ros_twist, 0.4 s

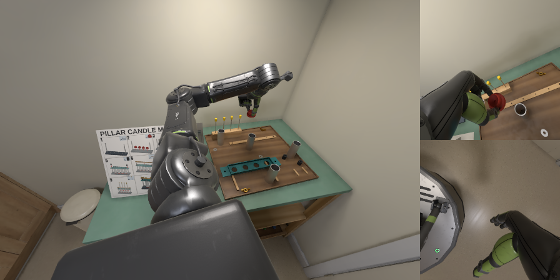R 123 -332 437, -71 23 -67, 61 -28 -74, 96, tips 15 -12 123, 21 106 124, 4 106 125, -13 107 122, -28 104 102. L 401 585 1082, 13 1 -99, 2 -100 -1, 15, tips 15 -25 124, 16 -65 125, 7 -45 63, -10 -43 56, -22 -42 51. Base. Head 73 42. Camera 46 82 1424, 22 71 -67, 96 -29 0

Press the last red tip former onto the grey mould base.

right_twist: {linear: {x: -0.001, y: 0.000, z: 0.001}, angular: {x: 0.00, y: 0.00, z: 0.00}}
right_gripper: {position: 0.096}
right_thumb: {thumb_x: 0.000, thumb_y: 0.000, thumb_z: 0.000}
right_index: {index_x: 0.000, index_y: 0.000, index_z: 0.000}
right_middle: {middle_x: 0.000, middle_y: 0.000, middle_z: 0.000}
right_ring: {ring_x: 0.000, ring_y: 0.000, ring_z: 0.000}
right_little: {little_x: 0.000, little_y: 0.000, little_z: 0.000}
left_twist: {linear: {x: -0.231, y: 0.048, z: 0.003}, angular: {x: -0.07, y: -0.09, z: 0.63}}
left_gripper: {position: 0.000}
left_thumb: {thumb_x: 0.000, thumb_y: 0.000, thumb_z: 0.000}
left_index: {index_x: 0.000, index_y: 0.000, index_z: 0.000}
left_middle: {middle_x: 0.000, middle_y: 0.000, middle_z: 0.000}
left_ring: {ring_x: 0.000, ring_y: 0.000, ring_z: 0.000}
left_little: {little_x: 0.000, little_y: 0.000, little_z: 0.000}
cmd_vel: {linear: {x: 0.000, y: 0.000}, angular: {z: 0.000}}
head: {pan: 0.00, tilt: 0.00}
